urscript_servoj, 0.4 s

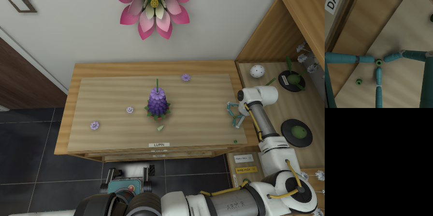R joints 113 88 -118 87 91 -77 -97, 449 -698 749, 0 0 -100, -10 100 0, 25, tips 0 -19 167, 16 10 168, -17 10 167. Torso joints 242. Base. Camera 169 -247 1587, 40 -4 -91, -5 -100 2
servoj([1.9665, 1.5432, -2.0538, 1.5234, 1.5829, -1.3433, -1.6909])
rq_move(218)
set_thumb([0.000, -0.019, 0.167])
set_index([0.016, 0.010, 0.168])
set_middle([-0.017, 0.010, 0.167])
set_torso([0.242])
set_base([0.000, 0.000, 0.0000])

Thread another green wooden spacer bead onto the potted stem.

servoj([1.9635, 1.5417, -2.0560, 1.5221, 1.5853, -1.3385, -1.6920])
rq_move(230)
set_thumb([0.000, -0.015, 0.168])
set_index([0.012, 0.007, 0.167])
set_middle([-0.013, 0.008, 0.167])
set_base([0.000, 0.000, 0.0001])
